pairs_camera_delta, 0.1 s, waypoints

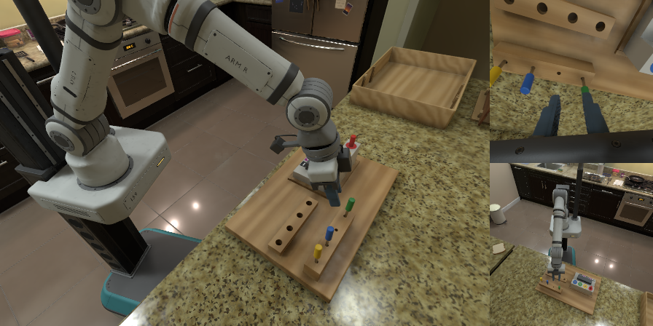R 194 68 549, 39 74 55, 31 -67 68, 28. Camera 601, -7 -72 -69

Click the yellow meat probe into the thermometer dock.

position x=-47 y=+71 z=-63 rotation rx=+0.2 ry=+6.0 rz=+6.1
